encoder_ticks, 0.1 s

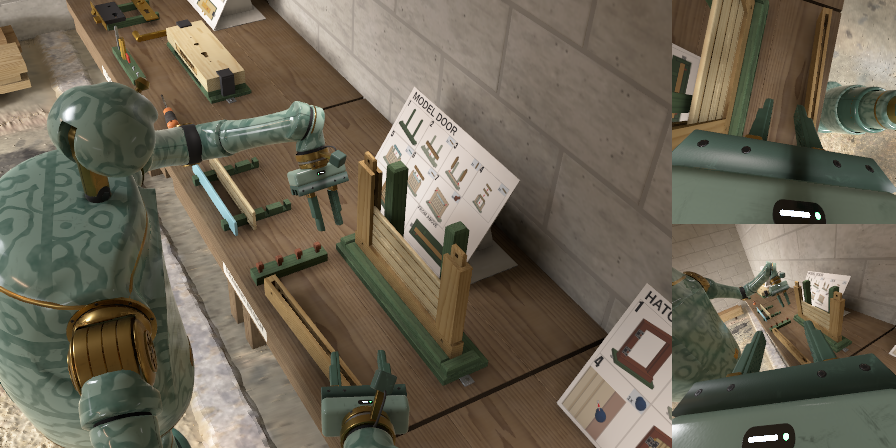R joints 13 63 17 110 -67 92 -82, 387 -295 421, 17 97 -16, 99 -17 -1, 54. L joints 42 50 -26 110 118 -110 1, 461 234 223, 14 -49 -86, -96 -26 0, 30. Torso joints 367. Base. Camera 187 -1024 1323, 17 74 -65, 98 -22 0
2191,2761,2244,3300,1287,3090,1116,54,2524,2614,1749,3302,3387,801,2055,30,367,0,0,2048

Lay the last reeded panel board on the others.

2192,2762,2243,3300,1287,3090,1117,54,2328,2701,1935,3301,3464,888,1872,30,367,0,0,2048
